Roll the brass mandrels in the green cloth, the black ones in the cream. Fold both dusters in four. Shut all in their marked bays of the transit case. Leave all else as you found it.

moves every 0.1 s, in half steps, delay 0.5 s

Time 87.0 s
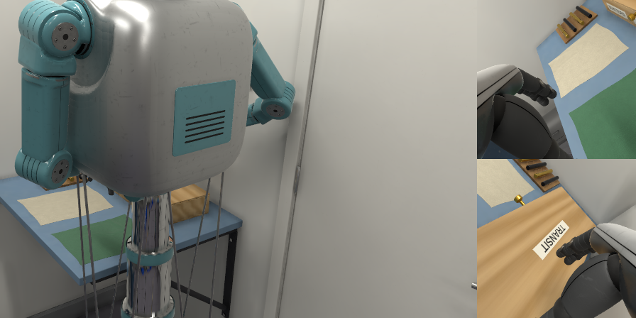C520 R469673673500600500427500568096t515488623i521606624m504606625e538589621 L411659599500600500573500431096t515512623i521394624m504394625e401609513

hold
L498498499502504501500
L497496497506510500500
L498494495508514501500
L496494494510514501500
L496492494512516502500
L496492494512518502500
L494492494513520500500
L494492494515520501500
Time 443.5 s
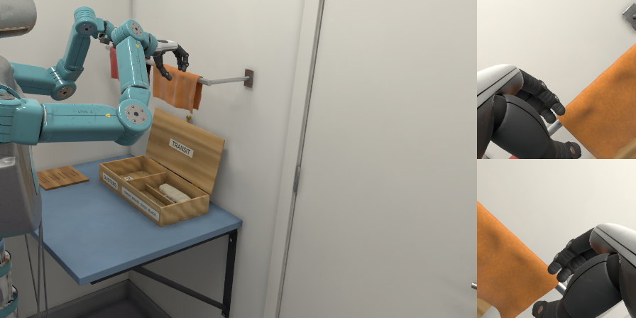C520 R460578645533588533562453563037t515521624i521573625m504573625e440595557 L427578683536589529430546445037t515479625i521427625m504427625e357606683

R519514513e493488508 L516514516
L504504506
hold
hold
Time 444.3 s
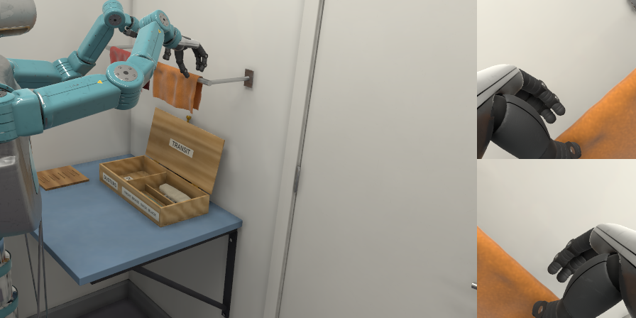C520 R471580657525594524567465566037t515521624i521573625m504573625e434574563 L441580693527594521426534442037t515479625i521427625m504427625e364598680

R504514506e501496496 L501512503
R503514503e505496491 L503512503
R504510501e503496497 L503512503
R503510503e501498498 L503512503
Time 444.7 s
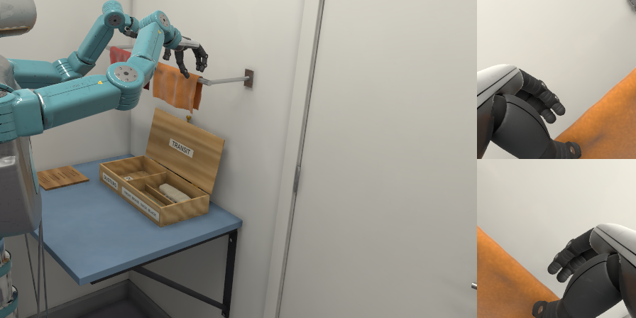C520 R472580657525594524567465566037t515521624i521573625m504573625e434574563 L441580693527594522426535442037t515479625i521427625m504427625e364598680

R503508503e501496496 L503510503
R502508501e503496497 L502508501
hold
hold
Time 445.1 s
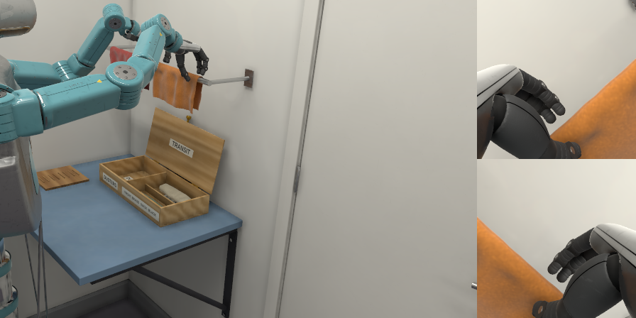C520 R472583658525594524567466566037t515521624i521573625m504573625e435574563 L441583693527594522426535442037t515479625i521427625m504427625e363600680

hold
Rt500502500i500498500m500497500 Lt500496500i500501501m500502501
Rt500504500i500496500m500495500 Lt500494500i500503501m500504501
Rm500495500 Li500504500m500504500
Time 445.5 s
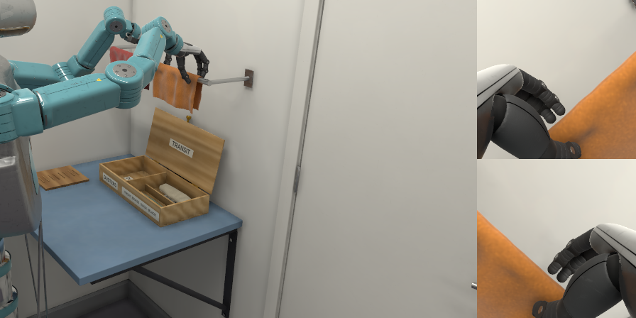C520 R473585658524594524567466566037t515521624i521573625m504573625e435573563 L441585693527594522426534442037t515479625i521427625m504427625e363601680

Rt500504500i500496500m500495500 Lt500495500i500506500m500506500
Rt500503500i500496500m500495500 Lt500495500i500506500m500506500
Rt500503501m500495500 Lt500495500i500505500m500505500
Rt500503500i500496500m500495499 Lt500495500i500506500m500506500
Rt500504500i500496500m500495500 Lt500495500i500506500m500506500
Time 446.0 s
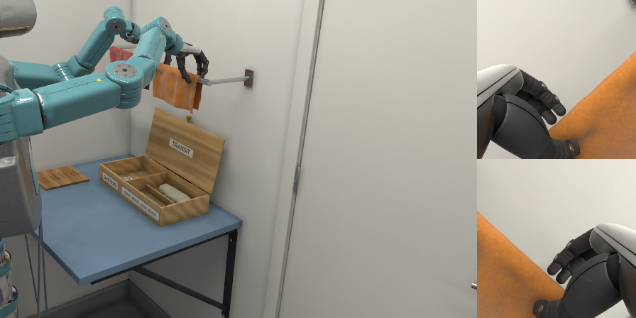C520 R473584658524594524567466566032t515523624i521571625m504570625e435573562 L441585693527594522426535442031t515475625i521429626m504429626e363601680

Rt500505500m500495500 Lt500493500i500506500m500505500
Ri500496500m500496500 Lt500497499i500507499m500506499
Rt500506500i500496501m500494500 Li500508499m500507499
Rt500502499i500496500 Li500503499m500505499
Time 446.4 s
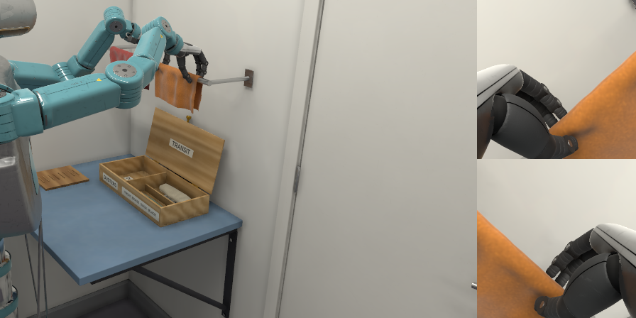C520 R473584658524594524567466566023t515527625i521566625m504564625e435573562 L441585693527594522426535442021t515471625i521435626m504436626e363601680

Ri500495500m500493499 L500502500t501488497i499506498m500504498
Ri500493499m500498498 L500502500497500501500t501481495i499510496m500505496
Lt502477493i499513495m501507496
L500500500500500500500
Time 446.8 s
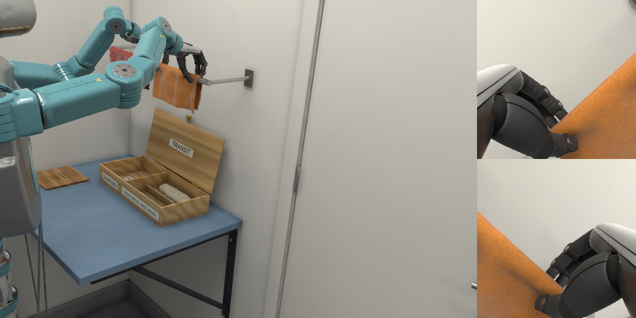C520 R473584658524594524567466566018t515528625i521562625m504561626e435573562 L441584693527594522426535442017t515471626i521439626m504439626e363601680

Rt500508498m500494498 Lt502478494
Rt501514496i499490496m500492498 Lm500507497
Rt501519495i499487495m500491497
hold
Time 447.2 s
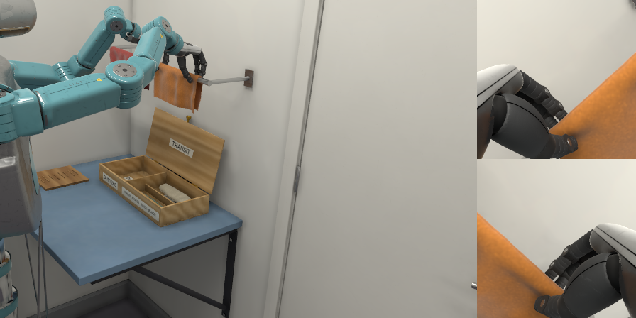C520 R473584658525594524567466566017t515527625i522560626m504559626e435573563 L442584694527594521426534441016t515471625i521440626m504439626e363601680

hold
hold
hold
hold
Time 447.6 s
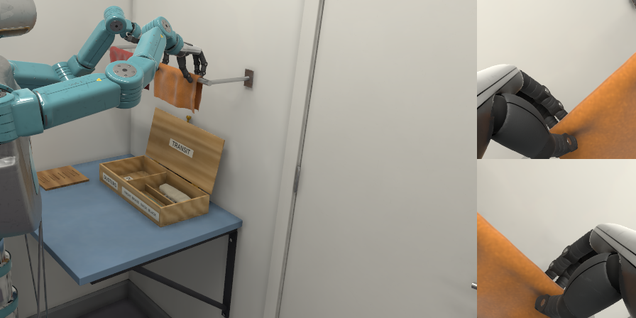C520 R473584658525594524567466566016t515528624i522559626m504559626e435573563 L442584694527594521426534442016t515470625i521440626m504439626e363601680

hold
L500500500
R498500499
R498498499e502490494 L500498500e500500500
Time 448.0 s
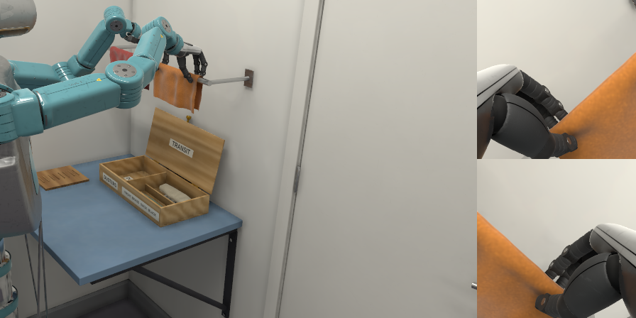C520 R473584658525594524567466566015t515529624i522559626m503559626e435573563 L442584694527594521426534442016t515470625i521440626m504439626e363601680

R498496499e503484492 L499496497e499496502
Re501486492
R496494499m501491497 L499494497
R497492497 L499492497
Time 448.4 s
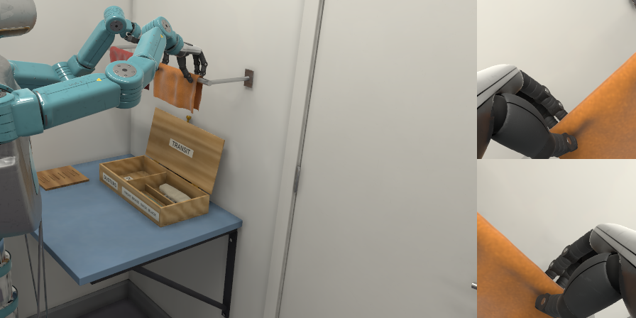C520 R473584658525594524567466566015t515529625i522559626m503559626e435573563 L441584694527594521426534442016t515470625i521440626m504439626e363601680

R497492497502498501500e503488492
R495490496i498487495e503484492 L497490497
Rt501519494e501488498
R495488496500500500500 L495490496
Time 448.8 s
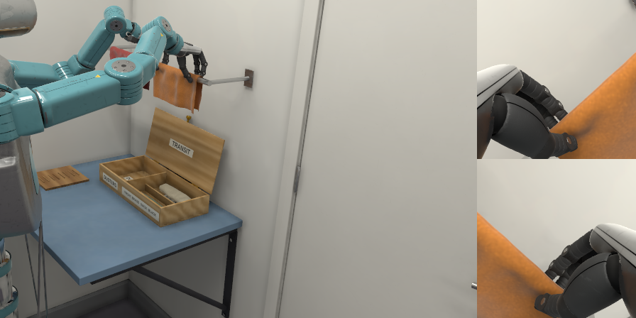C520 R473584658525594524567466566015t516528625i522559626m503558626e435570562 L441584694527594521426534442016t515470625i521440626m504439626e363601680

R495488496m501491496e498484495 L495492496
R497490497e498484493 L498496499
R498498499t501515496e499490497 L501504503t501486495i499506498m500503499
R503508503t500505499i500495499m500495498e499494497 L505508504t501493497
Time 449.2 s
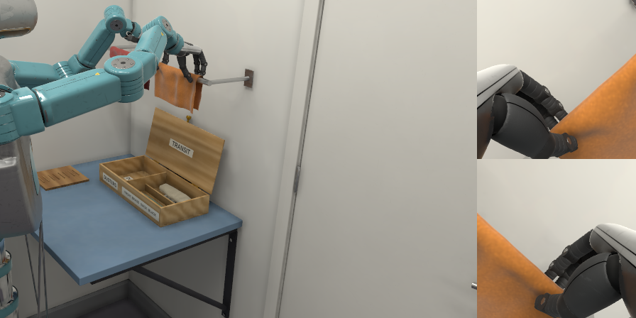C520 R473584658524594524567466566015t516528625i521559626m503558627e435569561 L442584693527594521426534442016t515471626i521440626m504440626e363601680

R502508501t500506498i500494498e501494498 Lt501491497i500504499
R502506501t501508498i500494498m500495498e499494496 L501506503t501490497m500501500
Rt501509497i500492497m501494498e499494497 L501504503t501489496i500506498
R502506501 Lt501489496m500502500
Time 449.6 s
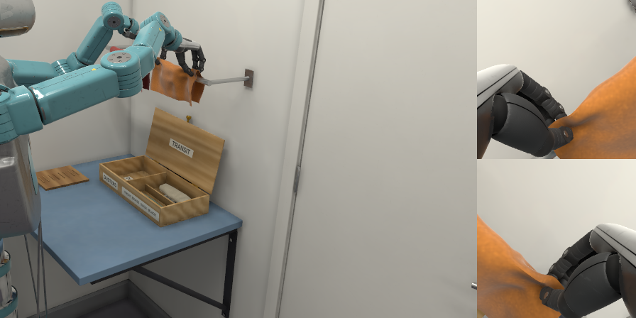C520 R472581657525594525567465566000t516539622i520553624m504555625e435566560 L440581692528594521427535442000t516460623i521446623m504445623e363599680

R500504500t501510497e499492497 L501504503i499507497m500503499
L501502503
R500504500 Lt501489496
Ri499491497m500494498 L500502500
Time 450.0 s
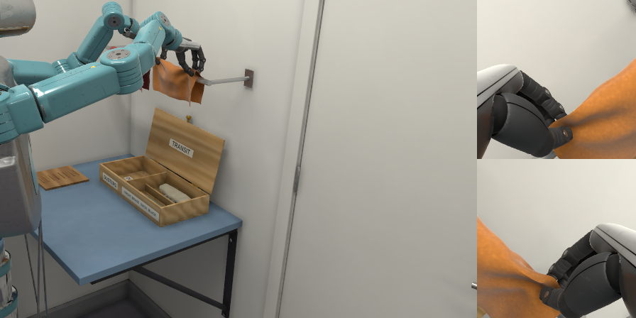C520 R472581657524594524567466566000t516538622i520553624m504554625e435564560 L440581693527594521426535442000t516460623i521446624m504444624e363599680

R500502500
Rt500511496 L502500501
Ri500491496m500494497
R500502500 L500498500
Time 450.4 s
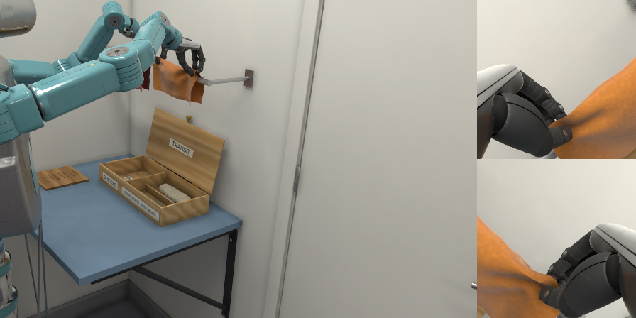C520 R472580657524594524567466566000t516538623i521553625m505553625e434562559 L440581693527594521426534442000t515459623i521446624m504446624e363599680

hold
R500500500
L500498500
R498500499
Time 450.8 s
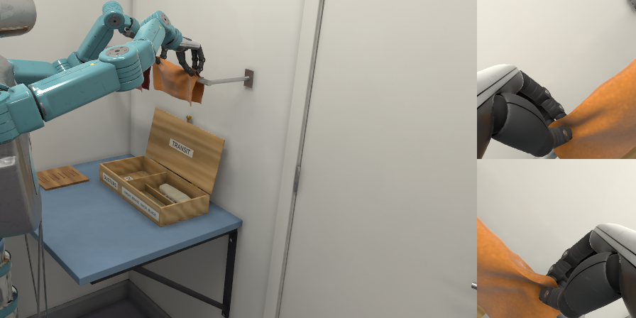C520 R472580657524594524567466566000t516538623i520552625m504552625e434562559 L440581693527594521426534442000t515459623i521446624m504446624e364599680

R498498499 L498498499
hold
R500498500 L500498500
hold
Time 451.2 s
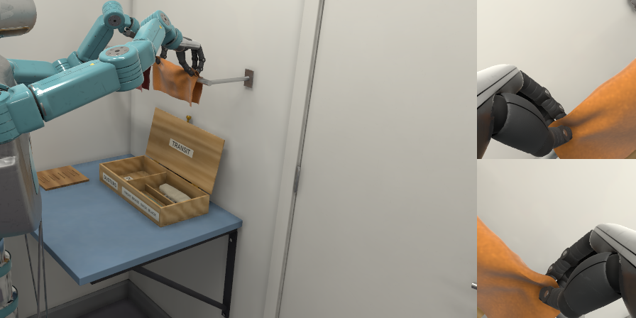C520 R472580657524594524567466566000t516538623i521552625m504552625e434562559 L440580693527594521426534442000t515459623i521446624m504446624e364598680

hold
hold
hold
hold
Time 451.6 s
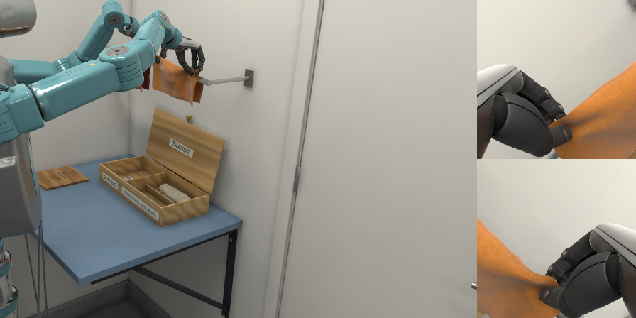C520 R472580657524594524567466566000t516538623i521552625m504552625e434562559 L440580693527594521426534442000t515459623i521446624m504446624e364598680

hold
hold
hold
hold
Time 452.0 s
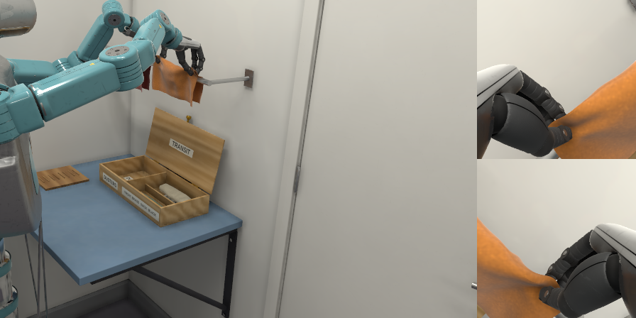C520 R472580657524594524567466566000t516538623i521552625m504552625e434562559 L440580693527594521426534442000t515459623i521446624m504446624e364598680

hold
Rt501515494i499488495m500493497 Lt502486494i500510496m500503499
R500498500t503526488i498481491m501489495 L498498499t503475488i499517493m501507497
R497488497503500499500t504532483i497477488m501488493 L495488496501500498500t504469483i499521490m501509496
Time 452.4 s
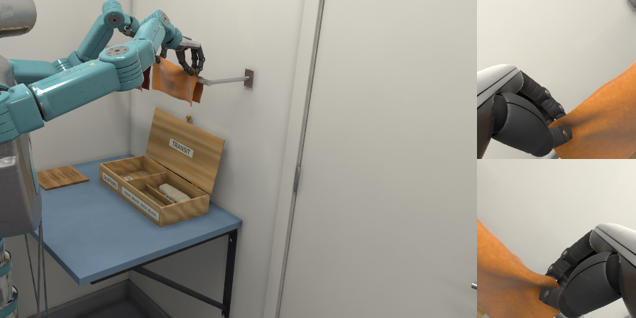C520 R472580657524594524567466566000t516538623i521552625m504552625e434562559 L440580693527594521426534442000t515459623i521446624m504446624e364598680

R492478493503500497500m501488493 L494478494503500497500
R491470490504500495500t503533483i497476487m500488493 L491470490504500495500t505469483i498522489m500509496
R489468490504500495500t503533483 L489468490504500495500t505469483
R487466489506500494500m500487493 L485466488505500493500t505468483
R484464486506500494500t504532483i497474487 L484464486507500492500t505468482i498523488m501509495
R481462481506500494500 L481462483507500492500m501509495
R479462480509500493500m500490495 L479462482507500492500
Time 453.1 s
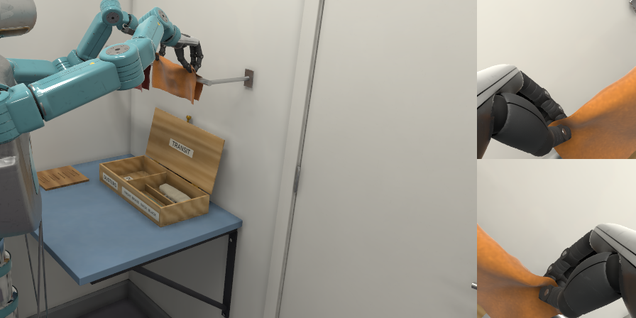C520 R471577656525593526566464565000t517539623i522552625m506551625e435561558 L439577692528593522427536442000t515458623i520446624m505447623e364597680

R476464479509500493500t503533482e507476468 L475464481507500492500t505468482
R474466476508500490500i497474486 L472466477508500490500
R469468474507500492500t504534482 L469468472508500490500
R466470471509500493500 L466470469507500492500
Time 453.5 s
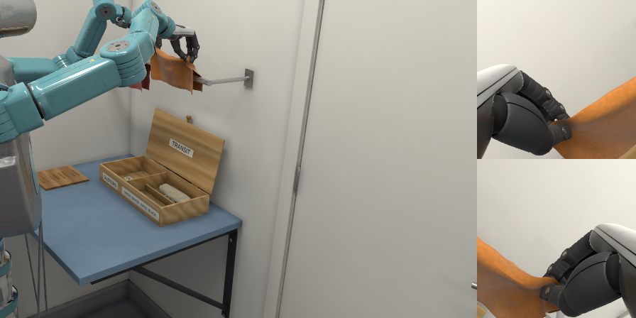C520 R468569654530591530565458564000t517540623i522552625m506547623e436557554 L436569689533591526429542444000t515458623i521446625m504448624e364595681

R464474468509500493500 L463474468505500491500
R461478465507500492500 L461478467505500491500e494490506
R459490465505500493500i497473486m500490494 L461488465506500494500e479480516
R462502463504500495500 L462502463506500496500e458468528
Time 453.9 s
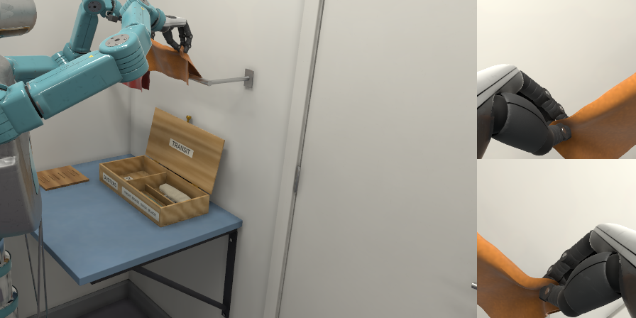C520 R463561649536586535562450561000t517539623i521552626m505546623e438553547 L431561684540586531432551447000t515458623i521446625m504448624e364592681

R464516464503500497500 L464516464503500497500e449468531
R465526467t504535481m500490494 L466528465501500496500e445472529
R471534473501500498500 L472534471e456486523
R482534479 L481534481e469496515
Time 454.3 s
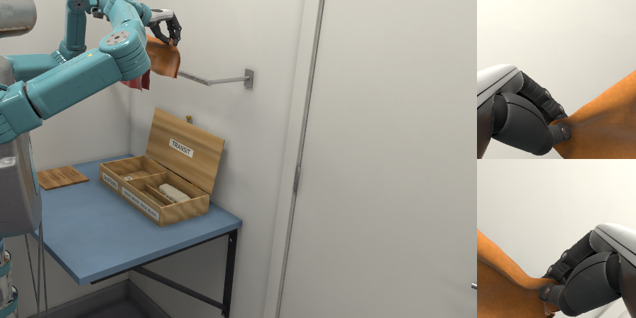C520 R455556642541582541558442557000t517539623i522552626m505546624e440550540 L423556677546582535436558449000t515458623i521446625m504448623e363590682

R488538485499500502500t504536481 L488536487e480504508
R493540489 L491538488497500503500e485508507
R494542492497500501500 L494540492e480506508
R494540494497500501500i497472485m501490494 L496540492e476502508
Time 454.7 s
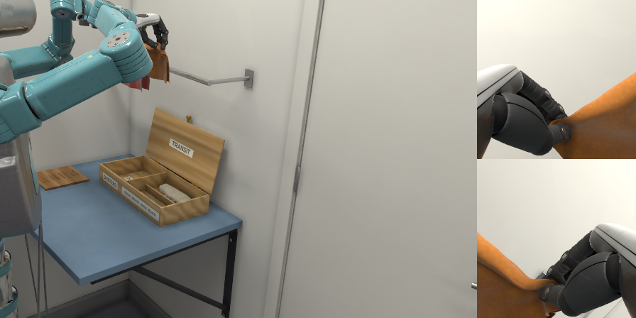C520 R447559634543580543557439556000t517539623i521551626m505546624e442550534 L415560670548579538438561451000t515458623i521446625m504448623e353584688

R496540494497500503500 L496540494499500502500e476502508
R498540495 L498540495e476500508
R501538496 L501538496497500501500e474492508
R501534498 L501532496497500501500e478492507
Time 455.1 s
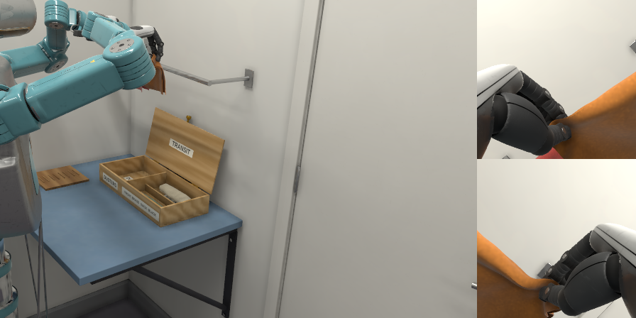C520 R445568631543580543557439556000t517539624i521552626m504545624e444553532 L413568667547580537438560450000t515458623i521446625m504448623e348584690

R501520498 L499520497e488500504
Le496500501
R500500500
hold
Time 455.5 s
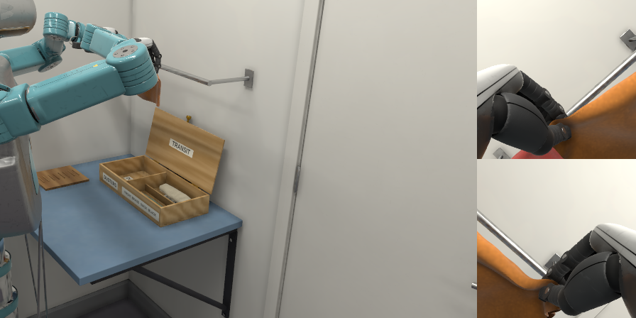C520 R444576630542581542558441557000t517539624i521551626m505546624e446556532 L412577665546580537437559450000t515458623i521446625m504448623e342585692

hold
hold
hold
hold
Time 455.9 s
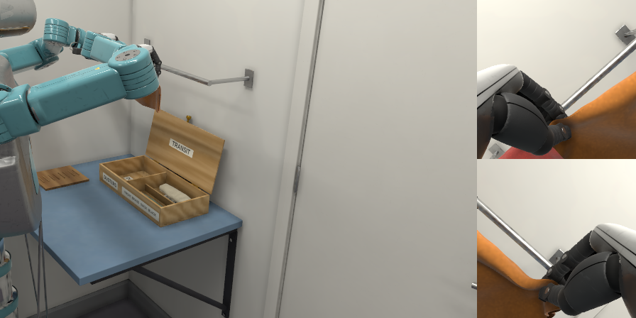C520 R444580630542581542558441557000t517539624i521551626m505546624e447558531 L412580665546581536437559449000t515458623i521446625m504448623e339584693

hold
hold
hold
hold
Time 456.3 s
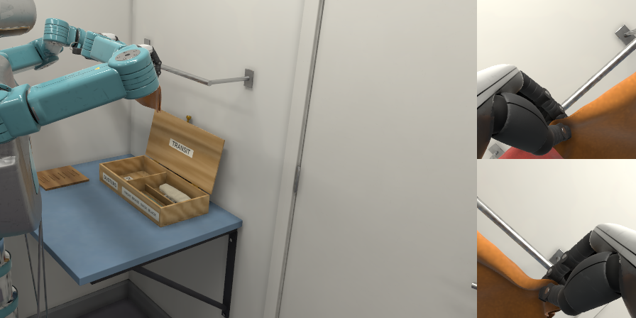C520 R444580630542581542558441557000t517539624i521551626m505546624e447558532 L412580665546581536437559449000t515458623i521446625m504448623e339584693

hold
R502504501499500502500 L502502501
R511516506496500505500 L511516506497500503500
R521530514494500506500 L521530514495500509500
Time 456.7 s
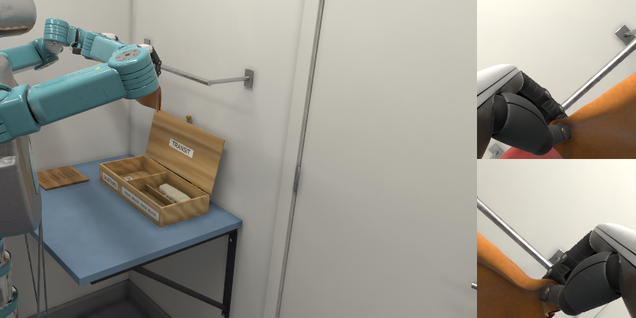C520 R444580630542581542558441557000t517539624i521551626m505546624e447558532 L412580665546581536437559449000t515458623i521446625m504448623e339584693

R526542517491500507500 L528540518492500510500
R528548518490500509500 L528546516492500510500
R525552513490500511500e503520510 L524552515492500512500
R520558509490500511500e504520506 L521558512490500511500
R515562505493500508500e504524508 L515562505493500508500
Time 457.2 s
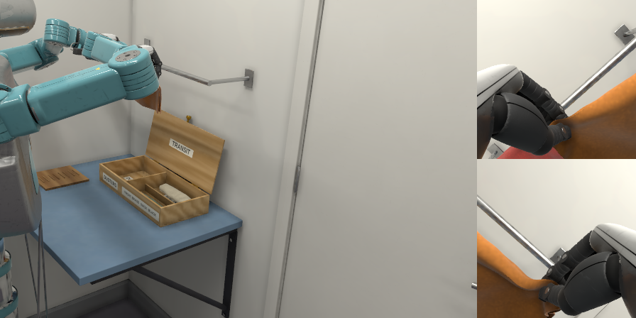C520 R445581630540582541559443557000t517539624i521551626m505546624e447559532 L413581665545582535436558449000t515458623i521446625m504448623e339585693

R510568501496500505500 L510568501496500505500e492526499
R507574498497500503500 L507574498
R505576498 L506576496497500501500
R503582497 L503582497
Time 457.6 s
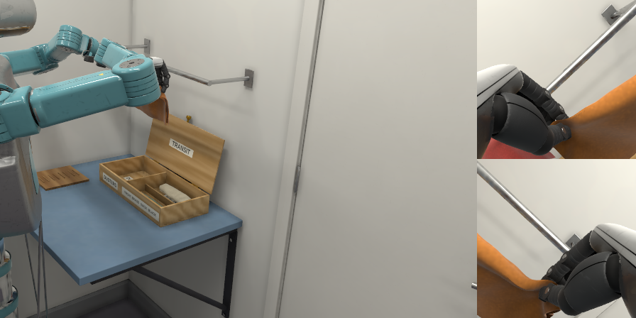C520 R450592633534587534562451561000t517539624i521551626m505546624e448564534 L418592669538587531432549446000t515458623i521446625m504448623e339589693

R503582497 L503584499
R503584499e504548501 L503584497
R499584497e501544504 L501582496
R494582494501500498500e499548502 L496582492503500499500
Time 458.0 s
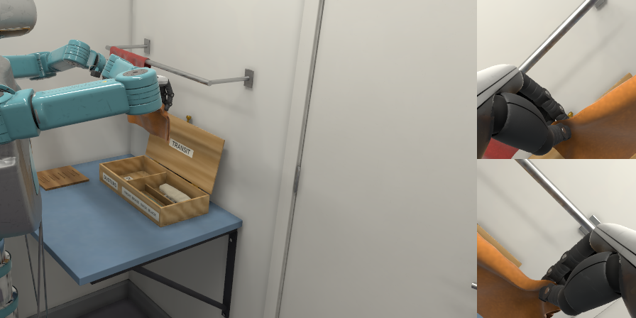C520 R452606634530590530564457563000t517539624i521551626m505546624e449570535 L421606669534590527430544444000t515458623i521446625m504448623e338595693

R491580490503500497500e498554499 L489582490503500497500
R486580485505500498500e497554497 L486580485504502495500
R485578482503500497500e495554496 L484578484
R486574485504500495500e494548498 L486574485501500496500
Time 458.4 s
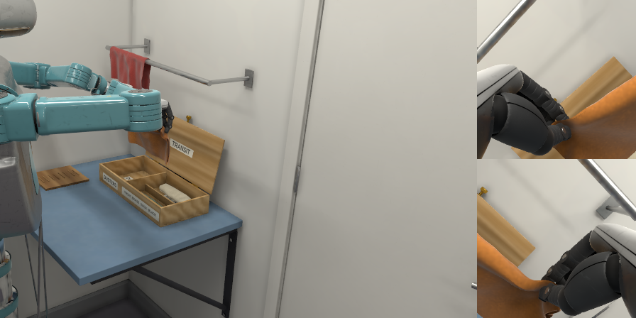C520 R453625633530590530565457563000t517539624i521551626m505546624e450581535 L422625669533590526429543443000t515458623i521446625m504448623e335604692

R488572487 L488572487502500494500
R489570490503500497500 L489570490504500495500e493530485
R493566491504500495500 L491566490504500495500e495528483
R492562493506500494500 L494562494504500495500e495528483
